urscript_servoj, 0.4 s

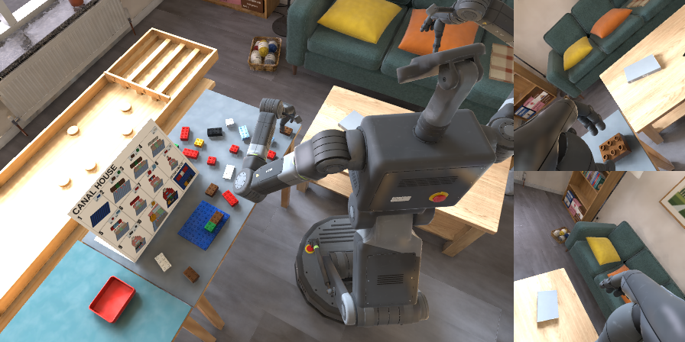R joints 100 47 -65 114 -106 101 -119, 453 -182 421, 0 0 -100, 100 0 0, 96, tips 15 -12 123, 21 106 124, 4 106 125, -13 107 122, -28 104 102. L joints 8 43 -10 108 53 -67 -14, 431 289 54, 0 0 -100, -84 54 0, 43, tips 15 -17 124, 24 -76 125, 6 -76 125, -10 -41 66, -21 -39 59. Torso joints 314. Base. Camera -509 416 1207, 53 1 -85, -5 -100 -4
servoj([1.7511, 0.8190, -1.1318, 1.9845, -1.8484, 1.7563, -2.0736]) # right
rq_move(0) # right
set_thumb([0.015, -0.012, 0.123]) # right
set_index([0.021, 0.106, 0.124]) # right
set_middle([0.004, 0.106, 0.125]) # right
set_ring([-0.013, 0.107, 0.122]) # right
set_little([-0.028, 0.104, 0.102]) # right
servoj([0.1439, 0.7552, -0.1750, 1.8830, 0.9304, -1.1626, -0.2390]) # left
rq_move(140) # left
set_thumb([0.015, -0.017, 0.124]) # left
set_index([0.024, -0.076, 0.125]) # left
set_middle([0.006, -0.076, 0.125]) # left
set_ring([-0.010, -0.041, 0.066]) # left
set_little([-0.021, -0.039, 0.059]) # left
set_torso([0.314])
set_base([0.000, 0.000, 0.0000])

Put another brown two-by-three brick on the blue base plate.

servoj([0.1395, 0.7344, -0.1933, 1.8455, 0.9133, -1.1290, -0.2617]) # left
rq_move(139) # left
set_middle([0.007, -0.076, 0.125]) # left
set_ring([-0.010, -0.041, 0.065]) # left
set_little([-0.021, -0.039, 0.060]) # left
set_base([0.000, 0.000, 0.0004])
